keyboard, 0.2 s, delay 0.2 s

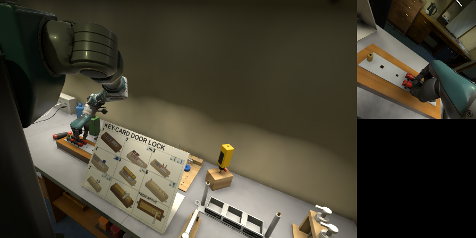R -477 568 817, -2 100 -6, -49 -7 -87, 3, tips 14 33 125, 16 57 125, 7 45 63, -10 43 56, -22 42 51. Base. Camera 637, 5 42 90, 99 -11 0

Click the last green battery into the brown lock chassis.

> f1 z4 thumb 0 -1 0 index 0 1 0
